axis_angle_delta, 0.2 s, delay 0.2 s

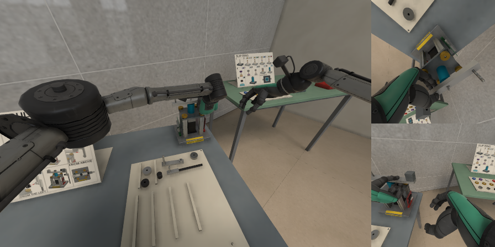R 691 -187 956, -9 50 -86, 99 14 -2, 43, tips 15 18 124, 23 75 125, 7 76 125, -10 40 66, -22 39 59. L 748 6 962, 97 21 -8, 6 12 99, 8, tips 15 -36 124, 24 -58 125, 7 -59 125, -10 -43 56, -22 -41 51. Base. Head 6 21. Camera 204 10 1208, 81 10 -57, 10 -99 -3

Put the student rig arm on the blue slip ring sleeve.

right position: 0.0 0.0 0.0; gripper: 4.2; thumb: 0.0 0.0 0.0; middle: 0.0 0.0 0.0; ring: 0.0 0.0 0.0; little: 0.0 0.0 0.0
left position: 0.0 0.0 -0.1; rotation: 0.90 0.43 -0.01 2.5; gripper: 0.9; thumb: 0.0 0.1 0.0; index: 0.0 -0.1 0.0; middle: 0.0 -0.1 0.0; ring: 0.0 0.1 0.0; little: 0.0 0.0 0.0
base: 0.0 0.0 0.0
